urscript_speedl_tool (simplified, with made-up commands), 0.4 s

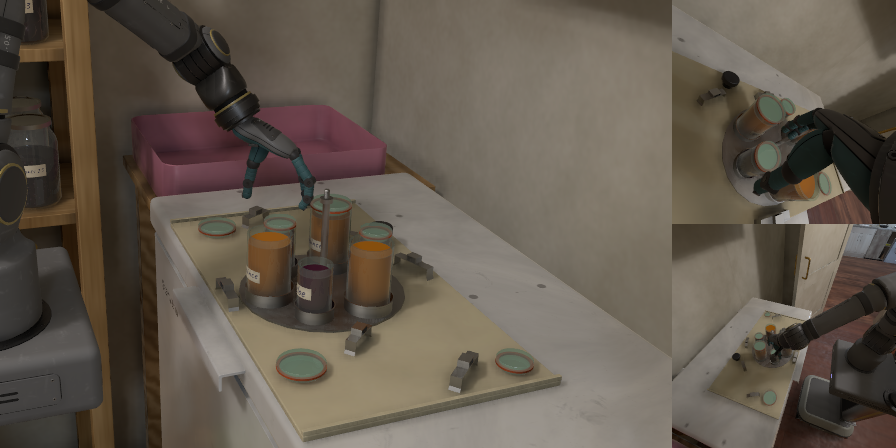R -62 435 1128, 0 100 0, 97 0 -26, 73, tips 13 -3 105, 18 82 106, 3 82 106. Base. Camera 562, 2 39 92, 100 -5 0

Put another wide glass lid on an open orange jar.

speedl(in_tool([0.128, -0.157, 0.052, 0.00, 0.00, -0.05]), a=5)
rq_move(22)
set_thumb([0.000, 0.000, 0.000])
set_index([0.000, 0.000, 0.000])
set_middle([0.000, 0.000, 0.000])
set_base([0.000, 0.000, 0.000])
